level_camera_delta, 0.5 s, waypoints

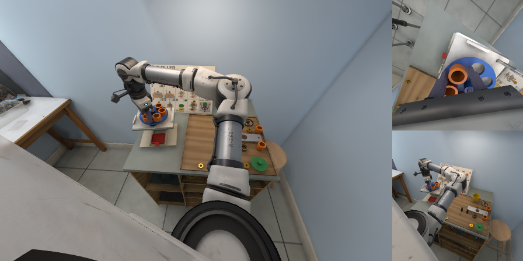R -233 418 463, 0 100 1, -66 0 75, 48. Base. Camera 1398, 0 74 67, 100 0 0

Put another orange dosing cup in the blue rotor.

R504469500500501500495 B500500500
